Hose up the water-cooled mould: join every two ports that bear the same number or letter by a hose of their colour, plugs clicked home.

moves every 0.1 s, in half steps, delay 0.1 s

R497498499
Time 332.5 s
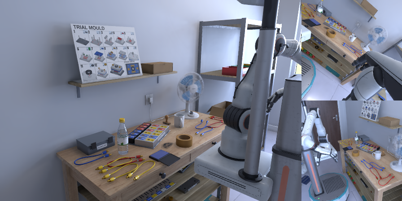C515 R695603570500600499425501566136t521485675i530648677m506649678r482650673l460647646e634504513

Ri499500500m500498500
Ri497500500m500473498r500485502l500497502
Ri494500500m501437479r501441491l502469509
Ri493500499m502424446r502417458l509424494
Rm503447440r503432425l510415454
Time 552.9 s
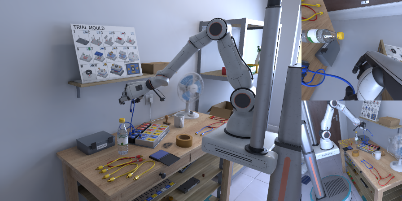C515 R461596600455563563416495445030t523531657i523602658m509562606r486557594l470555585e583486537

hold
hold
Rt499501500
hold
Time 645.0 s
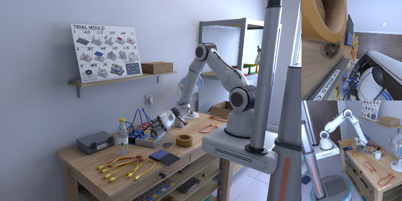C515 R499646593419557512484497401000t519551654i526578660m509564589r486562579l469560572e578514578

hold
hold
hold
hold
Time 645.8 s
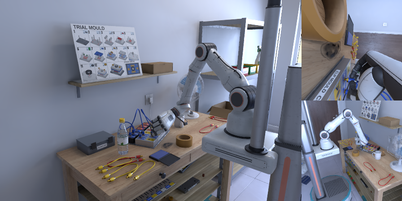C515 R499646593419557512484497401000t519551654i526578660m509564589r486562579l469560572e578514578

R504510500
hold
hold
R504506498
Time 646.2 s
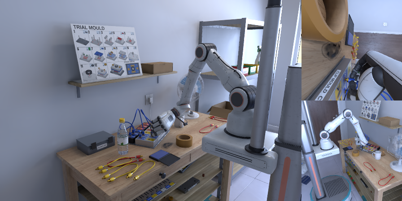C515 R499646593419557512484497401000t520550654i526578660m509564589r486562579l469560572e578514579

hold
Rt508524488i505476483
R504502498t503508496i502491495
R502498499t500499500i500501500
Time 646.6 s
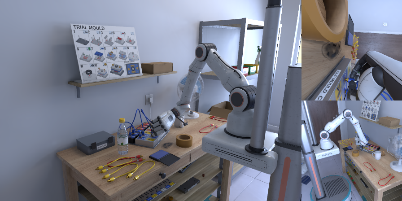C515 R499646593419557512484497401000t520550655i526578660m509564589r486562579l469560572e578514579

Rt500499499
Rt500499499i499503500
Rt500498500i499503500
Rt501495500i499507499m500499502r500499502l500499502
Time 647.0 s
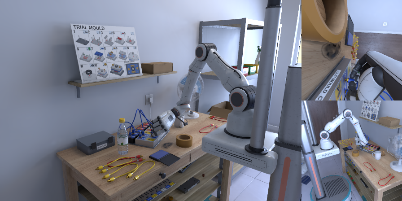C515 R499646593419557512483497401003t520548654i526580660m509564589r486562579l469560572e578514579

R496492502503500501500t503492500i499510498m500499508
R494484506504500500500t503495500i499507498m500499508r500497508l501497507
R492482507t503500500m500500509r500498505l501498504
R492484507504500500500t502503501i500500499m499499508r500498509l501498508
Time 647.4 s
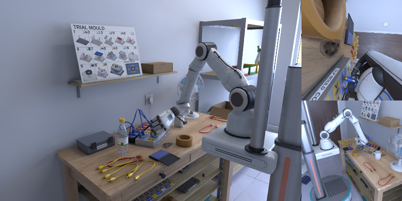C515 R498644594419557513484499401013t523541654i525589658m509563597r486559585l469557577e578513578

R496490505m499500503r500498507
R501496502500500500500m500500503r500499506l501499505
Rm500500503
R502498499m500500503l501500502
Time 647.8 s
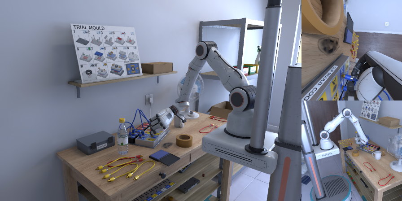C515 R497643595419557513484500401010t524544655i525589657m509562603r486557593l470555583e578512577

Rt500502500i500497500m500500502r500500501
R499498498t500505500i501494500
R497498499
R497498499t500504500i501494500
Rt500503500i500494500
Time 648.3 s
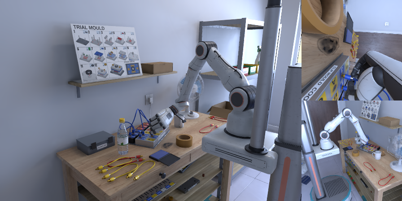C515 R497643595419557513484500401003t524548655i525584657m509562605r486557594l470555585e578512577

Ri500494500
Rt500503499i500501499
Rt501505497i501494496m500500499r500500499l500500499
Rt503516491i504482489m500500496r500500496l500500497
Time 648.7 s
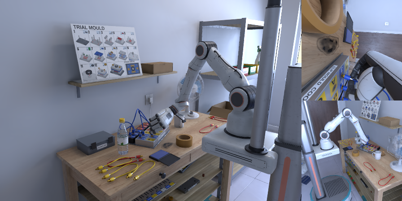C515 R497643595419557513484500401000t524551655i526581658m509562605r486557594l470555585e578512576

Rt504526485i506473483m500499495l501500496
Rt504529483i506471481m500500495r500500496l501501496
R504504500m500500495r500500496l501501496
R507508501i506473482m500500496r500500496l501501496
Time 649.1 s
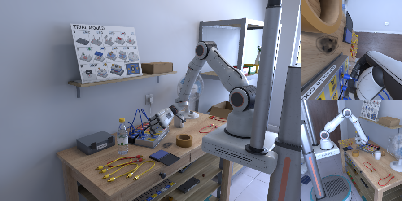C515 R496643595419557513484500401000t525554653i526577655m509561600r486557590l470556581e577512576

R510516501t504528483m500500496r500501496l500501497
R513524502i506472482m500500496r499501496l500501497
R514530504m500500496r499501496l500501497
R512532505i507471481m500500496r500501496l500501497
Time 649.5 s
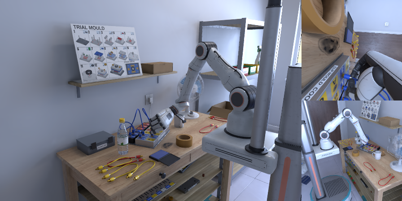C515 R497644595419557513484500401000t525555654i526578656m509562595r486558585l470557576e578513577

hold
R511532503t504528482m500502498r500502498l500501498
hold
hold
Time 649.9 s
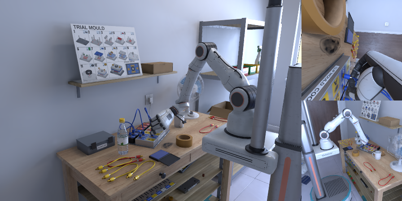C515 R497644595419557513484500401000t525556654i526579656m509562590r486559581l469559573e577513578

Ri507469480m500501499r499502499
hold
hold
hold
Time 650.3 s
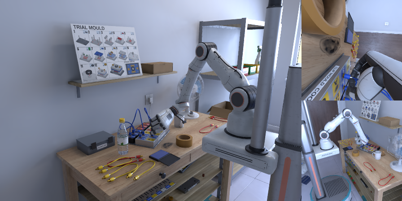C515 R497644596419557513484499401000t525556654i526579656m509564589r486561580l469559572e577513578

hold
R510522501
R507514501
R504506500
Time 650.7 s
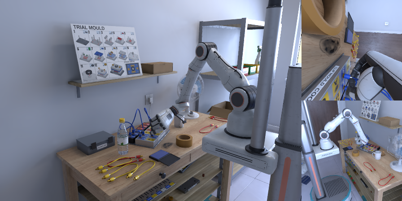C515 R497644595419558513483499401000t525556654i526579656m509564589r485561580l469559572e578513578

R504498498
R504494500
R504492500
hold
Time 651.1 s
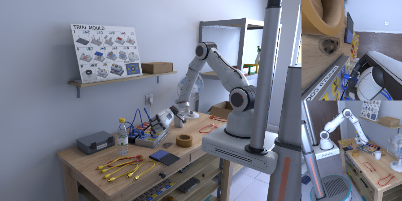C515 R497644595419558513483499401000t525556654i526578656m509564589r485561580l469559572e578512577

hold
Rt503526483i506473482m500499501r500500501l500500501
Rt502511492i503488491m500497505r500500504l502497503
Rt500493500i500506498m500500509r500497507l501498506
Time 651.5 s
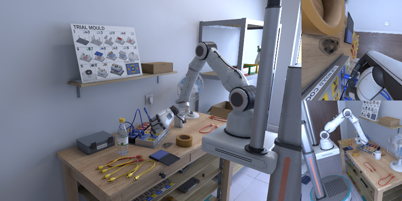C515 R497644595419557513483500401000t525555655i526578657m509564589r486561580l469559572e578512577

Rt499487502i498513500m500500509r500496511l501498507
Rt497486502i497514501m499500509l500499505
Rt499492500i498509501m499499507r500499506
Rt500498499i500502500r500500503l501500502
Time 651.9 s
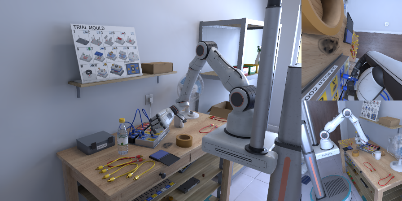C515 R498643595419557513484500401011t524544656i525590656m509562600r486557591l469556580e578512577

Rt500501499i500499500m500500503l501500502
Rl501500503
Rt500501500
hold
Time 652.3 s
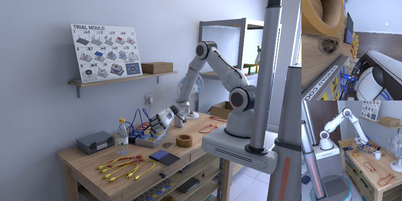C515 R498643595419557513484500401014t524542655i524592657m509562605r486557594l470556583e578512577

Rl500500501
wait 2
R504496498
R508490498
R512482498
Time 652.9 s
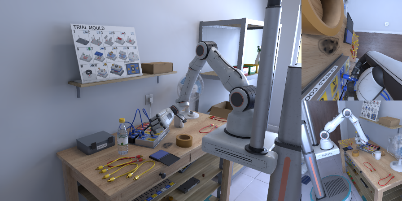C515 R498643595419557513484500401013t524542655i524592657m509562605r486557594l469556585e578512577

R517476498
R519468497
R522460495
R520448496
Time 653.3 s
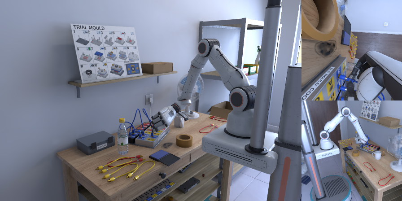C515 R501638595419557513483500401013t524542655i524592657m509562605r486557594l469556585e581507574

R520438496
R514448497
R508476498
R502496499
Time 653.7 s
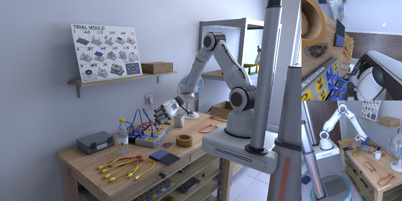C515 R505626594419557514483500401013t524542655i524592657m509562605r486557594l469556585e587499568

hold
hold
R501498513505494488500
R500496530507488476500
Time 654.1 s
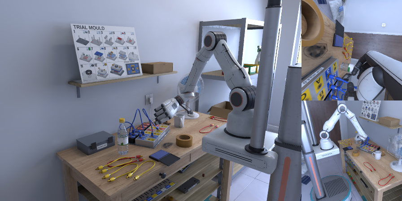C515 R505626594419557513484500401013t524542655i524592657m509562605r486557594l469556585e587499568

R500496537509486470500
R501498536509486470500
R500496534510486472500
R500496534510486472500
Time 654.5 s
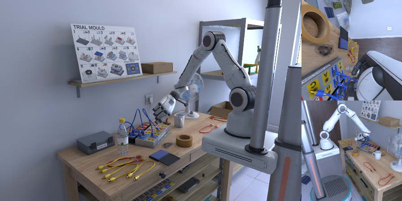C515 R506627601431572509495508400013t524542655i524592657m509562605r486557594l469556585e584499567

R500498534509488470500
R500498534510488469500
R500502534510486469500
R501508531510488472500
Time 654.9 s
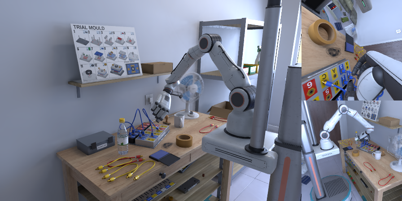C515 R507627609447585508508514401013t524542655i524592657m509562605r486557594l469556585e580503568

R501518527508490477500
R501522518506492483500
R500514509
R501504502
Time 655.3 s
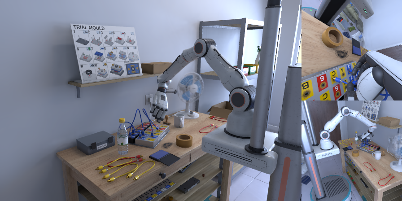C515 R508631615463592509519517403013t524542655i524592657m509562605r486557594l469556585e573509571

hold
hold
R503514501
R505530504
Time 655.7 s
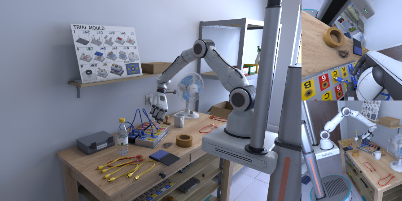C515 R508632616463593509520518404013t524542655i524592657m509562605r486557594l469556585e573509571

R504540507
R501540506502500499500
R502538504
R499530503
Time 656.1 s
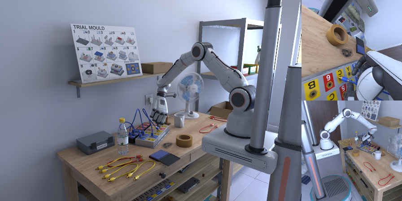C515 R508640617464593509520517404013t524542655i524592657m509562605r486557594l469556585e571514574

R499524503
R496518502
R497516499
R499512498
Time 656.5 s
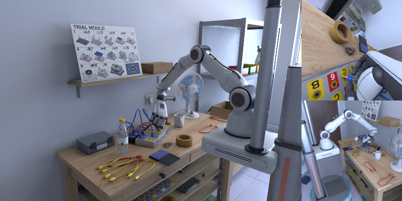C515 R508646618464593510520518404013t524542655i524592657m509562605r486557594l469556585e569518576

hold
R502500499
hold
hold
R500498500t500504500i500495500
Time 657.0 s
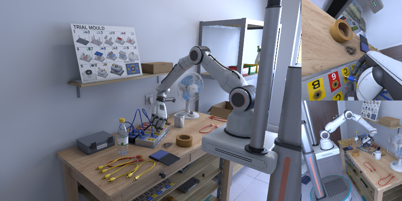C515 R507648618464593510520518404013t524542655i524592657m509562605r486557594l469556585e569518576

R499498498499500498500
Rt500504500i501495500
Rt500503500i501495500
Ri501495500
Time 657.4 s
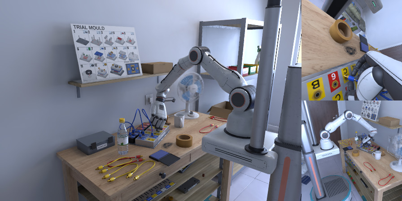C515 R507648618465593509520517404007t524546655i525588657m509562605r486557594l469556585e569519576

Rt500502500i500495500
Rt500503500i500494500
Rt500499499i500499499
Rt501503498i501496497m500500498r500500498l501500499
